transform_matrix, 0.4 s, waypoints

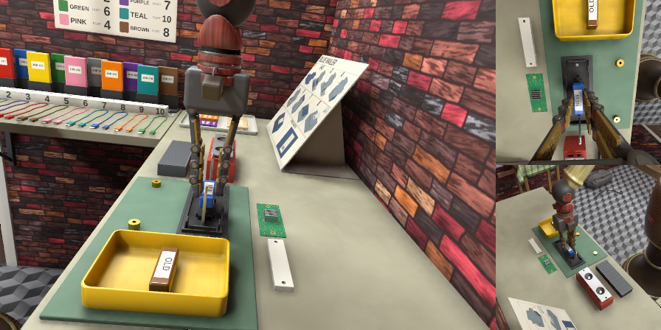R 681 140 59, 0 0 -100, -93 -36 0, 21. Camera 884 -328 286, -27 90 -35, 94 33 12
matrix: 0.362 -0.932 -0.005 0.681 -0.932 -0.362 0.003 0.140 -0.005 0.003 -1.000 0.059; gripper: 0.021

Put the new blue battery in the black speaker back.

matrix: 0.362 -0.932 -0.005 0.681 -0.932 -0.362 0.003 0.138 -0.005 0.004 -1.000 0.056; gripper: 0.009
